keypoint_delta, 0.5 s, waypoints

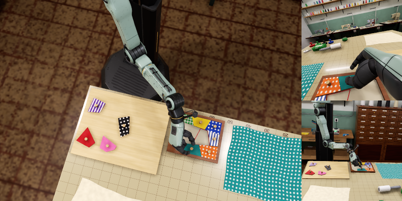R 205 1340 127, 60 71 -37, -53 0 -85, 17, tips 20 31 149, 20 82 150, 8 52 88, -13 48 79. Camera 1411, 1 96 27, 100 -1 0

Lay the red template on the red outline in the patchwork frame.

R369494552448498420411498449t500500500i500500500m500500501r500500500
